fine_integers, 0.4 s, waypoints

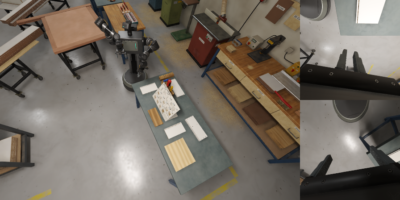R 373 -102 325, 0 0 -100, 0 100 0, 110. L 645 137 270, 5 -32 -95, 99 16 0, 19. Base. Camera 1715 241 1575, -48 3 -88, 0 100 4
37343,-10234,32460,7,31414,10,11000,64489,13737,27025,18628,21848,-3100,1906,0,0,0

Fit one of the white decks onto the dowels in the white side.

37375,-10197,32451,7,31416,4,11000,65429,14356,24309,18221,22146,-3042,4467,-1,0,-2
